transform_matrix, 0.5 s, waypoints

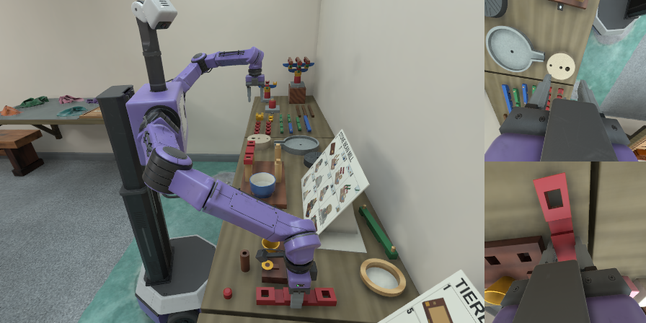R 421 -650 796, 0 0 -100, -19 -98 0, 37. L 500 263 1082, 0 0 -100, -97 25 0, 54. Base. Camera 247 -1053 1434, 11 87 -47, 99 -15 -4
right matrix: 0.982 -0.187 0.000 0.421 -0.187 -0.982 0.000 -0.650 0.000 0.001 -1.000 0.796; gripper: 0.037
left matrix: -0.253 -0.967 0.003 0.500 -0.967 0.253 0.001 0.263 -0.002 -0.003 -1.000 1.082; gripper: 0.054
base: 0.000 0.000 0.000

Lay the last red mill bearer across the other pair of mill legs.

right matrix: 0.982 -0.189 -0.004 0.421 -0.189 -0.982 0.000 -0.649 -0.004 0.001 -1.000 0.840; gripper: 0.027
left matrix: -0.252 -0.968 0.002 0.500 -0.968 0.252 -0.012 0.263 0.011 -0.005 -1.000 1.082
base: 0.000 0.000 -0.001
